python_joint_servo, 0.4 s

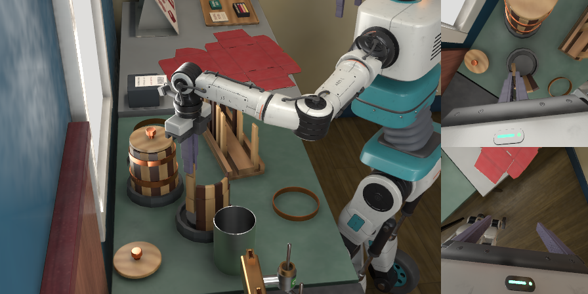R joints -17 130 24 114 -54 77 -145, 381 -318 321, 0 0 -100, 0 -100 0, 128. L joints 113 100 -103 85 86 -98 -11, 303 645 211, 0 -1 -100, 6 -100 1, 7. Torso joints 380. Base. Camera -516 1555 1130, 51 -64 -57, -78 -62 0
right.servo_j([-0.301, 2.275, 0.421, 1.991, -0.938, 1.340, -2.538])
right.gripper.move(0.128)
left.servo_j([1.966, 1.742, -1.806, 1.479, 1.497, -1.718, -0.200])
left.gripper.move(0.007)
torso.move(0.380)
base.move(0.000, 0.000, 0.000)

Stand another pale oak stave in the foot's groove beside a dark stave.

right.servo_j([-0.302, 2.276, 0.422, 1.990, -0.937, 1.341, -2.539])
left.servo_j([1.977, 1.766, -1.816, 1.390, 1.462, -1.706, -0.272])
left.gripper.move(0.000)
